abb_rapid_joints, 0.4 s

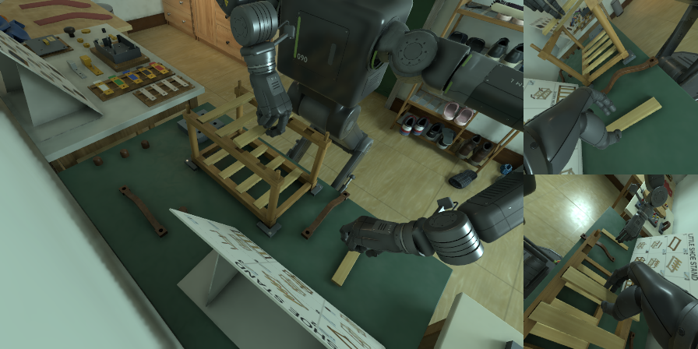R joints 135 12 -118 118 121 -38 -3, 309 42 224, 3 -26 -97, 2 97 -26, 22, tips 15 27 124, 24 63 126, 6 64 125, -10 43 56, -22 42 51. L joints 36 91 -57 109 123 -56 -86, 307 372 51, 0 0 -100, -10 100 0, 36, tips 15 -21 124, 24 -72 126, 6 -72 125, -10 -40 66, -21 -39 60. Torso joints 260. Base. Camera 712 376 635, -51 -42 -75, -69 72 7
T_ROB_R: MoveAbsJ [134.7,12.4,-118.1,117.5,121.3,-37.6,-3.3], vmax, fine, tool0;
T_ROB_R: g_MoveTo 21.8;
T_ROB_R: Set_thumb [14.9,26.9,124.4];
T_ROB_R: Set_index [24.1,63.3,125.6];
T_ROB_R: Set_middle [6.2,64.1,125.4];
T_ROB_R: Set_ring [-10.0,42.7,56.0];
T_ROB_R: Set_little [-21.8,42.0,50.8];
T_ROB_L: MoveAbsJ [35.9,90.7,-57.3,108.6,123.1,-55.7,-85.6], vmax, fine, tool0;
T_ROB_L: g_MoveTo 36.1;
T_ROB_L: Set_thumb [14.5,-21.1,124.2];
T_ROB_L: Set_index [23.5,-72.3,125.8];
T_ROB_L: Set_middle [6.5,-72.1,125.2];
T_ROB_L: Set_ring [-9.6,-39.9,65.8];
T_ROB_L: Set_little [-21.5,-39.2,59.7];
Set_torso [260.3];
Set_base [0.0,0.0,0.0];

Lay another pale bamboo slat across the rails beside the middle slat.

T_ROB_R: MoveAbsJ [134.5,12.0,-118.4,117.5,120.8,-37.1,-3.0], vmax, fine, tool0;
T_ROB_R: g_MoveTo 7.0;
T_ROB_R: Set_thumb [16.2,37.7,121.9];
T_ROB_R: Set_index [23.2,57.8,124.4];
T_ROB_R: Set_middle [6.6,60.0,124.1];
T_ROB_R: Set_ring [-10.0,42.9,55.6];
T_ROB_R: Set_little [-21.3,41.7,50.8];
T_ROB_L: g_MoveTo 36.5;
T_ROB_L: Set_thumb [14.6,-21.2,124.2];
T_ROB_L: Set_index [23.5,-72.4,125.7];
T_ROB_L: Set_middle [6.5,-72.2,125.2];
T_ROB_L: Set_ring [-9.7,-39.9,65.1];
T_ROB_L: Set_little [-21.3,-39.2,59.7];
Set_base [0.1,0.0,0.0];
